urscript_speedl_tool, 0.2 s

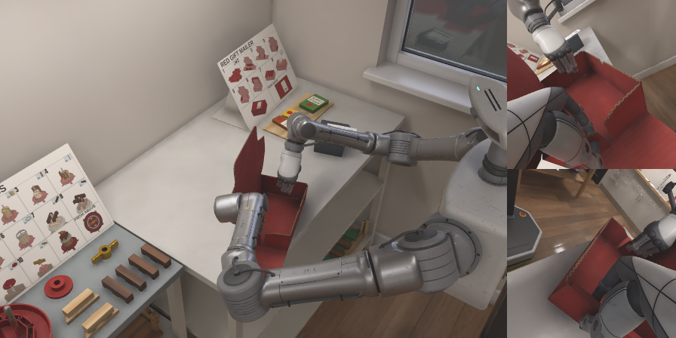R 134 1215 1341, -6 99 16, -29 14 -95, 1, tips 16 36 133, 19 54 131, 7 51 70, -11 47 61. L 21 1218 1128, 7 100 -4, -42 -1 -91, 0, tips 18 -41 123, 21 -54 122, 7 -50 67, -11 -47 60. Base. Camera 1257, 1 64 77, 100 -1 0

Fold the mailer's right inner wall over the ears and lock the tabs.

speedl(in_tool([0.002, 0.003, -0.007, 0.00, 0.00, 0.00]), a=5) # right
rq_move(255) # right
set_thumb([-0.005, 0.001, 0.000]) # right
set_index([0.000, 0.000, 0.000]) # right
set_middle([-0.001, 0.008, 0.001]) # right
set_ring([0.000, 0.000, 0.000]) # right
speedl(in_tool([0.000, 0.000, 0.000, 0.00, 0.00, 0.00]), a=5) # left
rq_move(255) # left
set_thumb([0.000, 0.000, 0.000]) # left
set_index([0.000, 0.000, 0.000]) # left
set_middle([0.000, 0.000, 0.000]) # left
set_ring([0.000, 0.000, 0.000]) # left
set_base([0.000, 0.000, 0.00])
